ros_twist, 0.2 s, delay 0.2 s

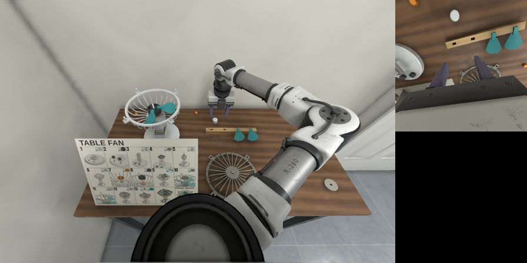R 772 -100 165, -1 0 -100, -1 -100 0, 60. Base. Head 0 52. Camera 246 0 696, 62 0 -78, 0 -100 0

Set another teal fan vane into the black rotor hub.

twist: {linear: {x: 0.023, y: -0.187, z: -0.153}, angular: {x: 0.00, y: 0.00, z: 0.00}}
gripper: {position: 0.060}
cmd_vel: {linear: {x: 0.000, y: 0.000}, angular: {z: 0.00}}
head: {pan: 0.00, tilt: 0.00}
